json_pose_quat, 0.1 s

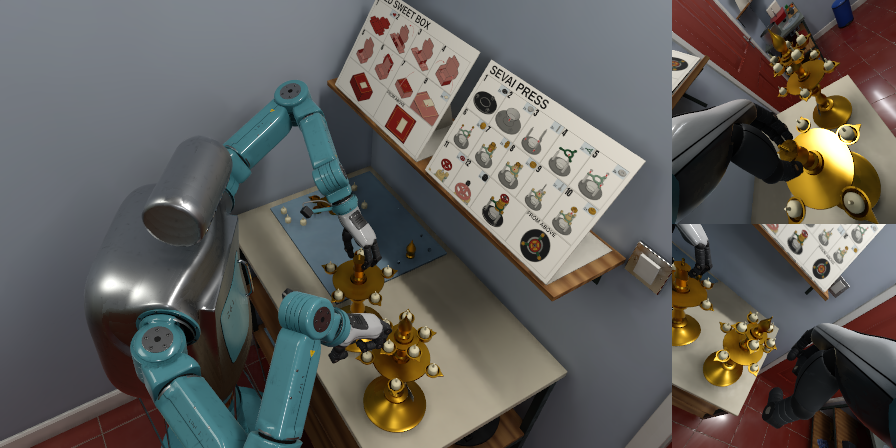R 428 -203 418, 0 0 -100, 90 44 0, 31, tips 16 15 107, 16 78 107, 6 43 74. L 422 136 301, 0 1 -100, -79 61 1, 32, tips 15 -23 125, 24 -70 125, 7 -71 126. Base. Camera 420 -787 1347, -4 70 -71, 100 5 -1
{"right": {"position": [0.428, -0.203, 0.418], "rotation": [0.001, 0.529, 0.849, -0.001], "gripper": 0.031, "thumb": [0.016, 0.015, 0.107], "index": [0.016, 0.078, 0.107], "middle": [0.006, 0.043, 0.074]}, "left": {"position": [0.422, 0.136, 0.301], "rotation": [0.000, 0.439, -0.898, -0.004], "gripper": 0.032, "thumb": [0.015, -0.023, 0.125], "index": [0.024, -0.070, 0.125], "middle": [0.007, -0.071, 0.126]}, "base": [0.000, 0.000, 0.000]}

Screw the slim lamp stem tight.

{"right": {"gripper": 0.030}, "left": {"position": [0.422, 0.137, 0.301], "rotation": [0.001, 0.630, -0.777, -0.004], "thumb": [0.016, -0.024, 0.125]}}
